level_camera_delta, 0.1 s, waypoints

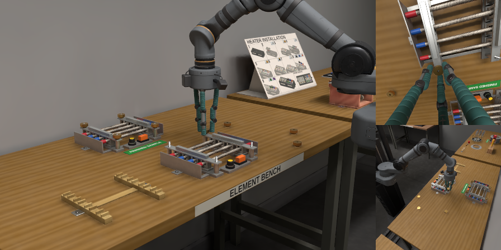R 51 428 1374, 1 100 0, -24 0 -97, 31. Base. Camera 487, 0 29 96, 100 1 0

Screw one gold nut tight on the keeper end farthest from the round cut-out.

R499500500499469500499 B500500500
